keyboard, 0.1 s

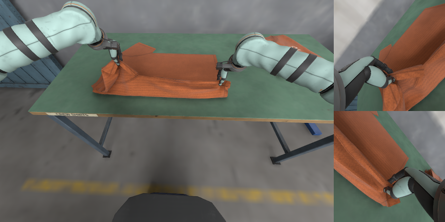R 233 396 426, -1 98 -19, 5 19 98, 0, tips 13 38 102, 17 48 105, 1 45 104. L -201 312 462, 0 100 -1, -12 -1 -99, 0, tips 12 -37 103, 18 -45 105, 1 -45 104. Base. Head 3 42. Camera 473, -1 82 57, 100 1 0

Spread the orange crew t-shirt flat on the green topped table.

R> f1 w2 L> f5 w7 e1
